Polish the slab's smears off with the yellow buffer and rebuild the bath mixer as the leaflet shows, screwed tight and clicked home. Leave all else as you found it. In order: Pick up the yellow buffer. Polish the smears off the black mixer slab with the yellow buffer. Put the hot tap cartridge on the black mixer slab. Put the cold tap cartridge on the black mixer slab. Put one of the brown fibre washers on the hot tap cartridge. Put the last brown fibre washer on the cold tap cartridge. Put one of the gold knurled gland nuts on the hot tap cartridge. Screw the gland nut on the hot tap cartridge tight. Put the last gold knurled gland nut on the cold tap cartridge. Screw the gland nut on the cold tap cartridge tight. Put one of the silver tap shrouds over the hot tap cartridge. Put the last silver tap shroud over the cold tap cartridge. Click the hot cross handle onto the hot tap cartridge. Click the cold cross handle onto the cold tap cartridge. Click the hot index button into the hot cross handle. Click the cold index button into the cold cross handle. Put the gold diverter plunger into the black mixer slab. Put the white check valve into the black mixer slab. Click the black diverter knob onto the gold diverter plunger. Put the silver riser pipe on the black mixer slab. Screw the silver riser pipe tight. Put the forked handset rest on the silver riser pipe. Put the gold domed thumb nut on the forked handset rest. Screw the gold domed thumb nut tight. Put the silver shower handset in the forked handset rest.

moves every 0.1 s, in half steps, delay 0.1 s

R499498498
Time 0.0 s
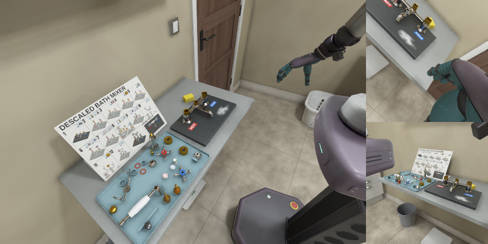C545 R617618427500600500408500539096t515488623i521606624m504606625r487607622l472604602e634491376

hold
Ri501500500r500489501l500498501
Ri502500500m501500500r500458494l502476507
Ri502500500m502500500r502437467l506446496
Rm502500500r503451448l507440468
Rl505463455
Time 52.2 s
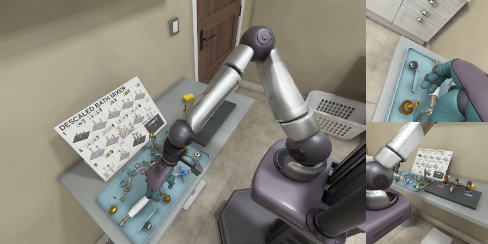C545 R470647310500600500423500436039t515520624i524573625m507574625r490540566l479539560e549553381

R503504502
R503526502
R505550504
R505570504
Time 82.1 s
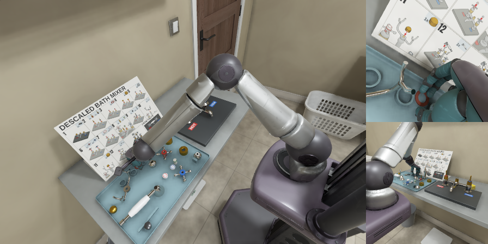C545 R432666348500600500424500565022t514528624i523565625m506566625r490540566l479539559e522561358

hold
hold
R503464500
R502428501500498500500i500502501e528472509
R498404503499490502500e538466517
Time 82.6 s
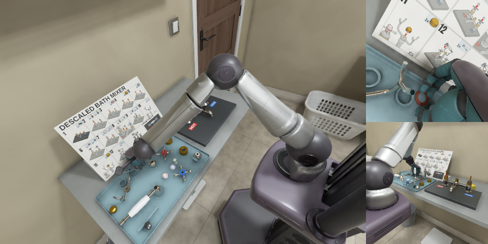C545 R432665349500600500423500564023t514528624i524566625m506566625r490540566l479539559e523561358

R497412508500482500500i500499500e538472522
R495442506500484500500
R496470505i500499500
hold
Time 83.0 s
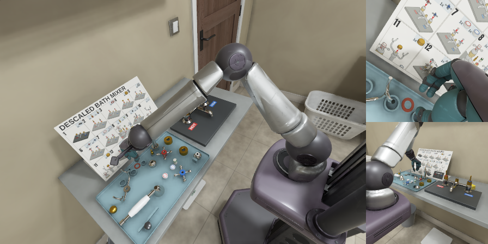C545 R432651350500600500419500558023t514528624i524566625m506566625r490540566l479539559e529556361

hold
hold
R506524499
R506550499
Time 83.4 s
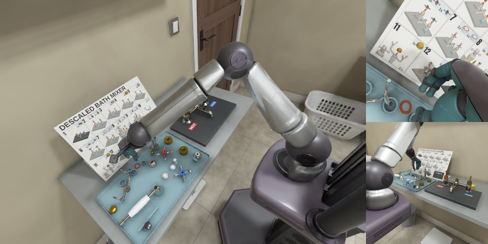C545 R431650350500600500418500557023t514528624i524566626m506566625r490540566l479539559e529555361

R506572499
R504572498
R506560499
R507542498e483520502
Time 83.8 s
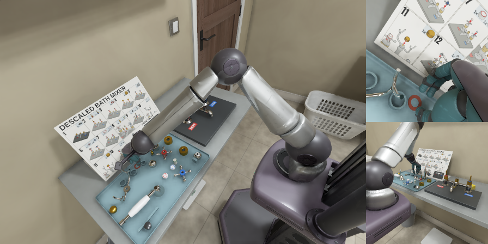C545 R431661349500600500418500557023t514528624i524566626m506566625r490540566l479539559e526559360

R512522494
R515508491
R513500493
hold
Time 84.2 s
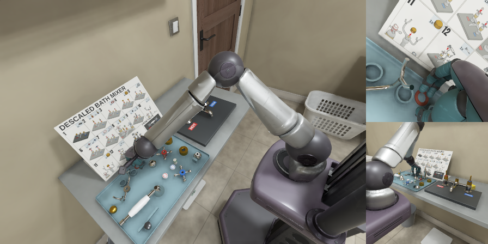C545 R433666348500600500418500557023t514528624i524566626m506566625r490540566l479539559e524561360

hold
hold
R499474502
R496454505
R495468506
